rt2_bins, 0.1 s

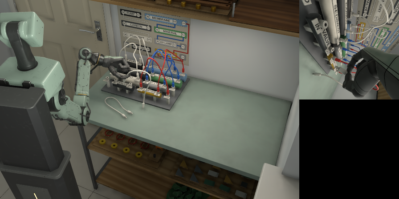R 609 -161 174, -46 -77 -45, 87 -48 -8, 0, tips 25 46 129, 28 63 131, 8 54 76, -14 52 67. Base. Camera -783 -624 1249, 74 18 -65, 21 -98 -4

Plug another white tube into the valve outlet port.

0 134 126 121 130 128 128 255 128 129 127 128 127 127 128 128 128 128 128 128 128 128 128
